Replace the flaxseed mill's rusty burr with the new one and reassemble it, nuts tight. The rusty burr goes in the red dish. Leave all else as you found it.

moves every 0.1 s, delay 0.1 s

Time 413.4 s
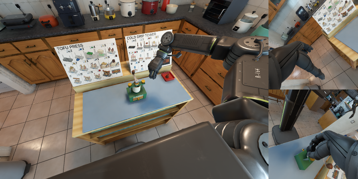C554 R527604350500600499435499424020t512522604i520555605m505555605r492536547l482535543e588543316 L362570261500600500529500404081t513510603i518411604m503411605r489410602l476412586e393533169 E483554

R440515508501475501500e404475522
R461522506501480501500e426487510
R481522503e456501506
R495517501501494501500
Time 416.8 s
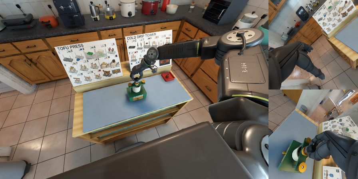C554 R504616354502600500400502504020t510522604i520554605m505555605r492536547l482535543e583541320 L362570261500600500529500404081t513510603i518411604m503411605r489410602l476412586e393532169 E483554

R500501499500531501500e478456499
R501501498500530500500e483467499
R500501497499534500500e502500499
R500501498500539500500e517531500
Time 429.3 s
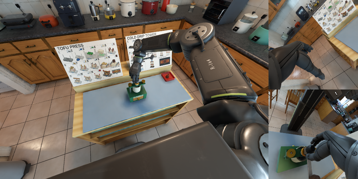C554 R504616353500600499465499406035t513515605i519563606m505563605r492534555l482533550e554542327 L363570261500600500529500404081t513510603i518411604m503411605r489410602l476412586e394532169 E483554

R501499499t500505500i501495500m500495500
Rt500506500i501494500
R502500500500501500500i500494500m500495500
Rt500505500i500494500m500495500
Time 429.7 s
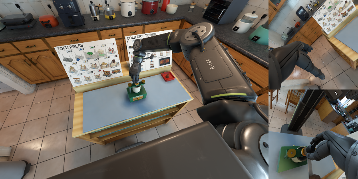C554 R504616353500600500465500406028t513518605i520560606m505559605r492534555l482533550e554542327 L363570261500600500529500404081t513510603i518411604m503411605r489410602l476412586e394532168 E483554

R502500500500502500500t499500500i500494500m500495500
R502499500501502500500m500495500
R502499499501504500500t500505499i499497499m500498499e508505500
R502500500500509500500t501512497i499494498m500496498r500500498l500500498e513507499
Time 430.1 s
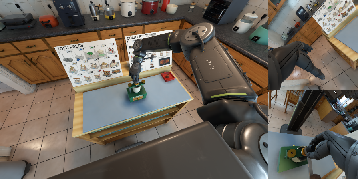C554 R504616353500600500464500407023t512520605i521555606m505555606r492534555l482533550e554542327 L363570261500600500529500404081t513510603i518411604m503411605r489410602l476412586e394532169 E483554

R502500500500520500500t501517495i498492497m500493496l501500498e525511498
R502500500500538500500r500500498e542509493
R502500499501555501500t502515496i499491497m499492497r500500498l501501498e558511488
R502499499501565501500t503515496r500500498
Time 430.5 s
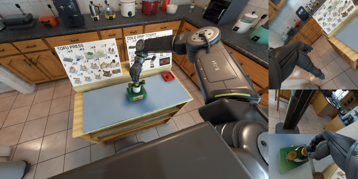C554 R504616353501600500446501416020t511522604i520555606m506555605r492534553l482533548e562545326 L363570261500600500529500404081t513510603i518411604m503411605r489410602l476412586e394532168 E483554

R502499500500569501500t504515496r500500498l500500498e557500480
R502499500500569501500
R502499500500565501500r500500498l500500498e530479484
R501499499501553502500
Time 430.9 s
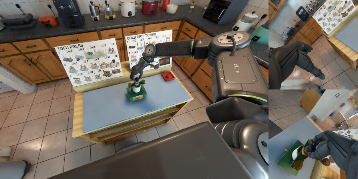C554 R504616354502600500403502477019t511523604i521555605m505555605r492534551l482533546e580544321 L362570261500600500529500404081t513510603i518411604m503411605r489410602l476412586e394533169 E483554

R501499499501541502500i497489497r500500498l500500498
R501499499501534502500e485457497
R502499498500531501500i498490497r500501498l500501499e479462499
R501500496499533500500e495488499
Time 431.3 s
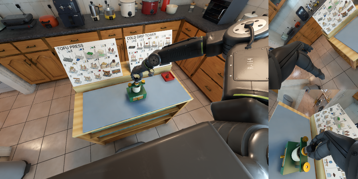C554 R504616354501600500405501531019t512523604i520555605m505554605r492534549l482534544e581533318 L362570261500600500529500404081t513510603i518411604m503411605r489410602l476412586e393533169 E483554

R501500497499539500500e515523499
R501500499500547500500e522546501
R502499500502556501500t507514496r500501499l500501499
R502499500502563501500
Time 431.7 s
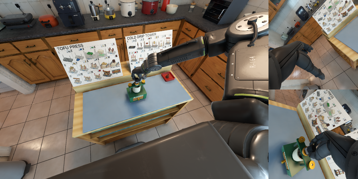C554 R504617353501600498426502567019t509523604i521555605m504555605r492535548l482535543e583535317 L363570261500600500529500404081t513510603i518411604m503411605r489410602l476412586e394532168 E483554

R501499500502568500500e467514517
R501499499501570500500e450496519
R500500499500570499500e433477518
R501500499500571499500e422467513
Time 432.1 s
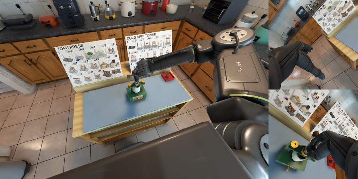C554 R504616354499600499491501600019t512523604i521555605m505554605r492536547l482536543e576542322 L362570261500600500529500404081t513510603i518411604m503411605r489410602l476412586e393533169 E483554

R501499499500571498500e417461505
R501499499501571498500e418466498
R501499499501571498500e423473492
R501499499500569498500e432483489
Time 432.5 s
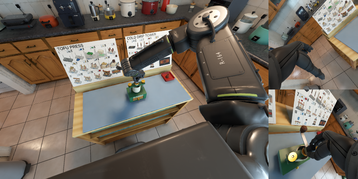C554 R504617354499600499565501576019t512522604i521555605m505554605r492536547l482536543e551530325 L362570261500600500529500404081t513510603i518411604m503411605r489410602l476412586e394533169 E483554

R500498499500553499500t504516496m500495498e450491490
hold
R500499499500512500500
R501499499
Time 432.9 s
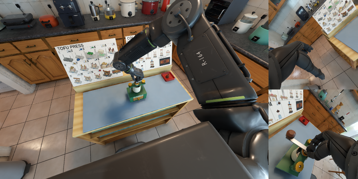C554 R504616354500600501598500522019t512522604i521554605m505554605r492536547l482536543e534526322 L363570261500600500529500404081t513510603i518411604m503411605r489410602l476412586e394532169 E483554

hold
hold
R501499499499499500500t503510498i499494499m500496499
R501499499499497500500t501501500i500499500m500499500
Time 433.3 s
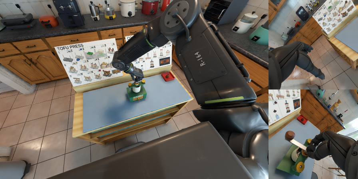C554 R504616354500600501598500519019t511522604i521554605m505554605r492536547l482536543e533526322 L363570261500600500529500404081t513510603i518411604m503411605r489410602l476412586e394533169 E483554

R501499499499491500500t500499500i500501500m500501500
R501500499499482500500t500499500i500501500m500502500
R501500499499464500500t500498500i500502500
R501500499499448500500t500498500i500502500m500503500e524487499
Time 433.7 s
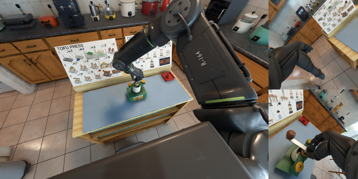C554 R504616354500600501596500528023t511520605i521556606m504556605r492536547l482536543e533525322 L363570261500600500529500404081t513510603i518411604m503411605r489410602l476412586e394532169 E483554

R502499498499436500500t501494500i500507500m500507500r500500501l500499502e538489501
R501499497499432500500r500499503l500499503e554499504
R501500497499431501500t501497500i499504500m501504500r500497504l500499503e571515506
R501500498500431501500t501500500r500499505l501498504e584531504
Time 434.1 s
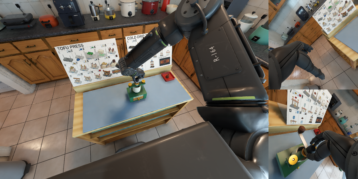C554 R504616354501600499560500580034t512516605i521562606m504562605r492536548l482535544e544521322 L363570261500600500529500404081t513510603i518411604m503411605r489410602l476412586e394533169 E483554

R501500499500431501500l500499503e590542498
R502499500501431501500r500500503l500500502e587547490
R502499500501431501500l500500501e576546484
R504499500501432501500r500500502l500500501e558534482
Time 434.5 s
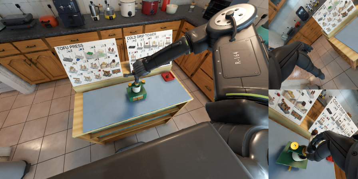C554 R503616353501600498484502599035t513515605i520563606m505563605r492534553l482533548e571532322 L363570261500600500529500404081t513510603i518411604m503411605r489410602l476412586e393533169 E483554

R504499500500438502500l501499502e534513486
R503499501500446502500l500500501e514497492
R501499502500452502500e505499497
R500499503501454502500l500500501e507521499
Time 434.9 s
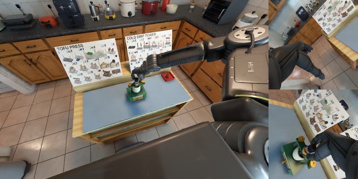C554 R504617353502600499422502562035t513516605i520563606m505563605r492534555l482533550e585539318 L362570261500600500529500404081t513510603i518411604m503411605r489410602l476412586e393533169 E483554

R500499502500453502500e506538501
R501498500499450502500
R502499499499444502500
R501499499499437502500
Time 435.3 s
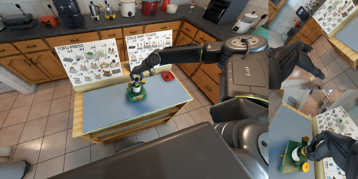C554 R504617354502600500401502513035t513516605i520563606m505563605r492534555l482533550e587547318 L362570261500600500529500404081t513510603i518411604m503411605r489410602l476412586e393533169 E483554

R500499499499432502500e457517519
R499499498499432501500
R499499498499440501500e447496518
R499500497500449500500e446480515 Le499501502
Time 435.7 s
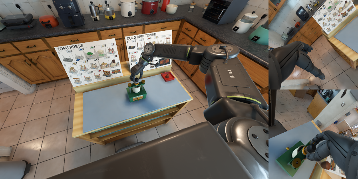C554 R504617354500600500418500442035t513516605i520563606m505563605r492534555l482533550e575555323 L362570261500600500529500404081t513510603i518411604m503411605r489410602l476412586e393533168 E483554

R500500498500456500500e438457512
R502498500501468499500e446456507
hold
R503497502
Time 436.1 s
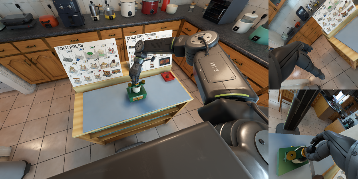C554 R503617353499600499460498408035t513516605i520563606m505563605r492534555l482533550e557545327 L363570261500600500529500404081t513510603i518411604m503411605r489410602l476412586e394532168 E483554

R503499501501498499500
hold
hold
R501499499t500504500i500495500m500496500
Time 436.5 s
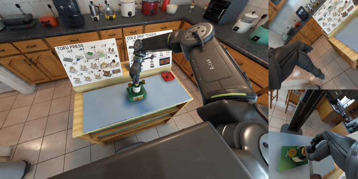C554 R504616354500600500465500406035t513516605i520563606m505563605r492534555l482533550e554542327 L363570261500600500529500404081t513510603i518411604m503411605r489410602l476412586e394532168 E483554

R501499499500501500500t500505500i500493500m500495500
R501499499500502500500t500505500m500495500
Rt500505500i500493500m500495500
R502499499500502500500t500505500i500498500m500495500
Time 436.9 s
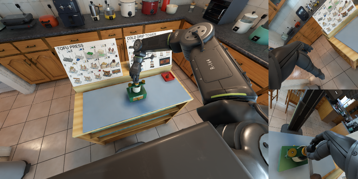C554 R504616354500600500465500406026t513520605i520558606m505559605r492534555l482533550e554542327 L363570261500600500529500404081t513510603i518411604m503411605r489410602l476412586e394532168 E483554

R502499499500503500500t500502500i500499499m500497500e506505500
R501500499500507500500t500505498i499495498m500497498l500500499e511509500
R502500499500515500500t501511497i499492498m500495498r500500498l500500498
R502500500500532500500m500495498l501500498e536511495
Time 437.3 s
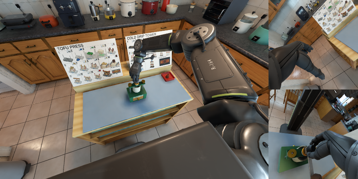C554 R504616354501600500461500408023t512521605i520556606m505557606r492534555l482533550e556543327 L363570261500600500529500404081t513510603i518411604m503411605r489410602l476412586e394532169 E483554

R502500499500550500500r500500498l501500498e553513490
R502500500500563501500t503511497i499493498r500500498l501501498e564514484
R502499500501569501500t504512497i499492498m499494498r500500498
R502499500501571501500t504514497r500500498l500500498
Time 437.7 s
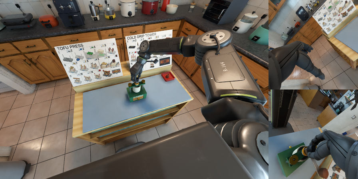C554 R504616354502600500424501435021t511522604i520555606m506556605r492534553l483533548e571546325 L363570261500600500529500404081t513510603i518411604m503411605r489410602l476412586e394532169 E483554

R502499500501569501500t504514496i498490497m499493497r500500498l500500498
R501499499500557502500r500500498
R501499499500543502500r500500498l500500498
R501499499500533502500r499500498
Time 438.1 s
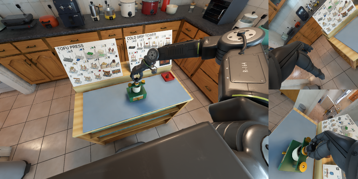C554 R504617354502600500400502508020t512523604i521556606m505555605r492534550l482534545e583540319 L362570261500600500529500404081t513510603i518411604m503411605r489410602l476412586e394532169 E483554

R502499499501529501500e480461498
R502500498500529500500e489476498
R501500496499534500500r500501499l500501499e511512498
R500500498500542500500e522539500
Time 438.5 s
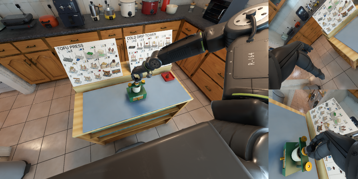C554 R504616354501600500410501543019t512523604i521556606m504555605r491534549l482534544e579528318 L363570261500600500529500404081t513510603i518411604m503411605r489410602l476412586e394532169 E483554

R502499500501552500500e518550503
R502499501502561500500t508513496r500501499l500501499
R502499500502567500500e479524514
R501499500502570500500e460506518
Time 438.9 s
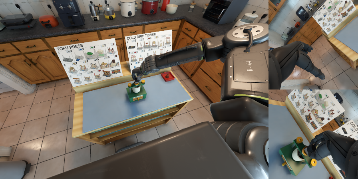C554 R504617353501600498444502583019t512524604i521556606m504555604r492535548l482535543e583540318 L362570261500600500529500404081t513510603i518411604m503411605r489410602l476412586e393532168 E483554

R500499499501570500500e442487519
R500499499501570499500t503513497i498489497m501495499r500501500e428472516
R501499499501570499500e419462509
R501499499501571498500e416462501
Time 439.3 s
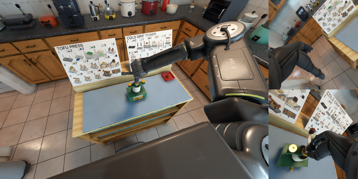C554 R504616354499600499520501598020t513523604i520555606m505554604r492536547l482535543e567538325 L362570261500600500529500404081t513510603i518411604m503411605r489410602l476412586e393532169 E483554

R501499499500571498500e420468494
R501499499500571498500t503515496m500496499e427478490
R500499499500563499500e441487489
R500499499500542500500
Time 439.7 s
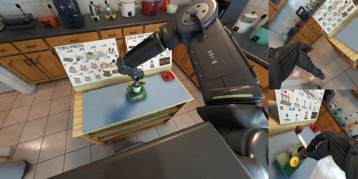C554 R504617354500600500585500553020t513522604i520554605m505554605r492536547l482535543e542527324 L363570261500600500529500404081t513510603i518411604m503411605r489410602l476412586e394532169 E483554

hold
R501499499
Rt506515496m500495498
hold
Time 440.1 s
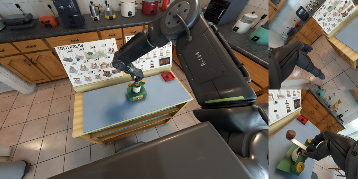C554 R504617354500600501598500519020t511522604i520554605m505555605r492536547l482535543e533526322 L363570261500600500529500404081t513510603i518411604m503411605r489410602l476412586e394532169 E483554

Rt505513497i498492498m500496498
Rt502505499i499497499m500498499
R501499499499498500500t499500500i500500499m500501500
R501499499499492500500t500499500i500501500m500501500
